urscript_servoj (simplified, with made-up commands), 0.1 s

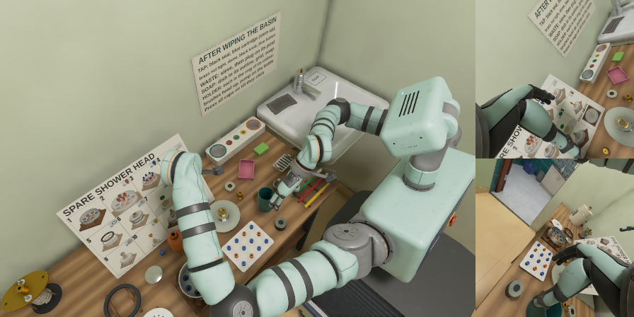R joints 95 12 -56 109 94 -94 61, 324 184 180, 0 0 -100, 18 98 0, 68, tips 13 -1 105, 20 79 106, 6 80 106. L joints 73 99 -33 99 130 -90 33, 519 383 313, 0 0 -100, -94 34 0, 81, tips 13 10 103, 18 -89 104, 3 -90 105. Torso joints 165. Base. Camera 100 564 968, 45 -40 -80, -69 -72 -4
right: servoj([1.6576, 0.2170, -0.9838, 1.9111, 1.6414, -1.6371, 1.0561])
right: rq_move(39)
right: set_thumb([0.013, -0.001, 0.105])
right: set_index([0.020, 0.079, 0.106])
right: set_middle([0.006, 0.080, 0.106])
left: servoj([1.2824, 1.7223, -0.5675, 1.7245, 2.2633, -1.5732, 0.5727])
left: rq_move(0)
left: set_thumb([0.013, 0.010, 0.103])
left: set_index([0.018, -0.089, 0.104])
left: set_middle([0.003, -0.090, 0.105])
set_torso([0.165])
set_base([0.000, 0.000, 0.0000])

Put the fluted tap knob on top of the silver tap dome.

right: servoj([1.5231, 0.1656, -1.0770, 1.8994, 1.4565, -1.5743, 1.0158])
right: rq_move(38)
right: set_index([0.020, 0.080, 0.106])
left: servoj([1.2800, 1.7224, -0.5678, 1.7251, 2.2624, -1.5702, 0.5712])
set_base([0.000, 0.000, 0.0002])
